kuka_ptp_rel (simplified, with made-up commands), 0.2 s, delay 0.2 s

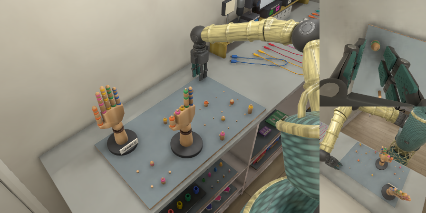R joints 123 38 38 74 -55 -73 -78, 891 -404 45, -1 0 -100, -99 -12 1, 36. Torso joints 427. Camera 26 308 892, 64 -33 -69, -54 -83 -11

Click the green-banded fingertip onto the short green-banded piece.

PTP_REL {A1 -0.03, A2 -0.02, A3 0.01, A4 -0.05, A5 0.01, A6 -0.01, A7 -0.02}
GRIP(0.0)
